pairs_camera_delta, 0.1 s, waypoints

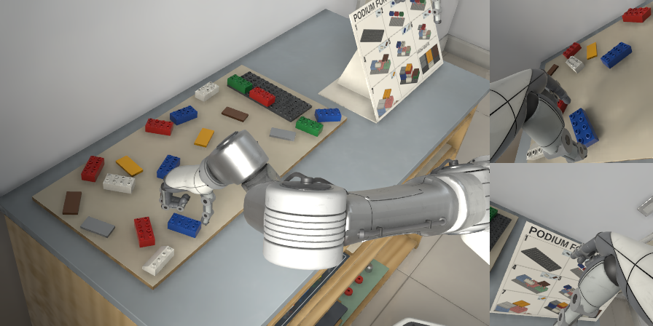R 429 -385 1516, -9 75 66, -54 -59 60, 104, tips 9 -10 133, 25 112 135, 7 113 135, -11 113 131. L -122 98 1257, -9 75 66, 93 29 -21, 50, tips 11 -6 134, 16 -97 135, 7 -47 80, -11 -44 71. Base. Camera 979, 9 -74 -66

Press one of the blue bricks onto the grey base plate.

R: position x=+0 y=-1 z=+1 rotation rx=+0.0 ry=+0.0 rz=+0.1 | L: position x=-1 y=+4 z=+1 rotation rx=-0.1 ry=-0.1 rz=+0.0 grip=+1 thumb thumb_x=+0 thumb_y=+0 thumb_z=+0 index index_x=+0 index_y=-1 index_z=+0 middle middle_x=+0 middle_y=+0 middle_z=-1 ring ring_x=+0 ring_y=+0 ring_z=-1 | base forward=+0 left=+0 turn_left=+0.0
